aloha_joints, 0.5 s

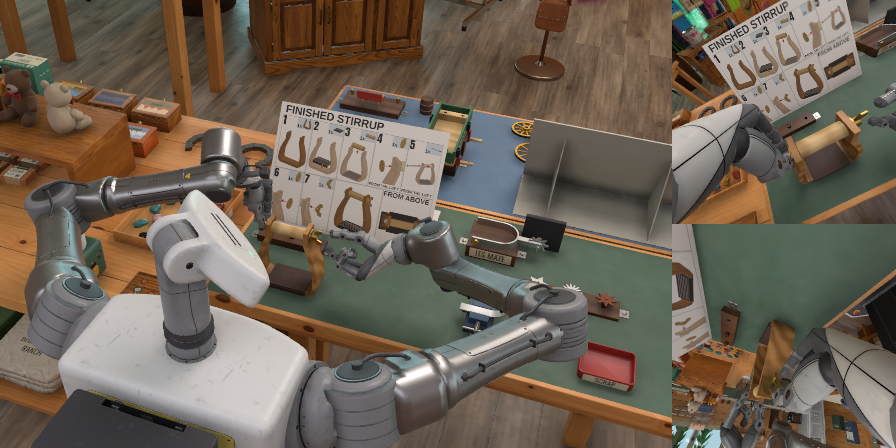R joints 70 56 -88 92 -18 40 -79, 620 -9 153, 9 98 17, -27 19 -94, 10, tips 16 32 134, 16 69 136, 7 47 80, -11 43 71. L joints 60 55 -47 122 63 -90 77, 618 155 161, -19 -18 -97, -98 -3 20, 0, tips 17 -43 133, 17 -65 135, 7 -49 67, -11 -47 60. Torso joints 722. Base. Camera -523 -393 1183, 74 24 -63, 34 -94 3
[1.047, 0.956, -0.817, 2.130, 1.094, -1.571, 1.352, 0.00, 0.017, -0.043, 0.133, 0.017, -0.065, 0.135, 0.007, -0.049, 0.067, -0.011, -0.047, 0.060, 1.222, 0.974, -1.536, 1.600, -0.309, 0.703, -1.374, 0.09, 0.016, 0.032, 0.134, 0.016, 0.069, 0.136, 0.007, 0.047, 0.080, -0.011, 0.043, 0.071, 0.722, 0.000, 0.000, 0.000]

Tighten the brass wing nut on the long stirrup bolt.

[1.046, 0.955, -0.819, 2.129, 1.091, -1.570, 1.353, 0.00, 0.020, -0.082, 0.111, 0.027, -0.018, 0.104, 0.007, -0.049, 0.067, -0.011, -0.047, 0.060, 0.958, 0.956, -1.243, 1.670, -0.595, 0.396, -2.047, 0.09, 0.015, 0.032, 0.134, 0.016, 0.070, 0.135, 0.007, 0.047, 0.080, -0.010, 0.044, 0.071, 0.723, 0.000, 0.000, 0.000]
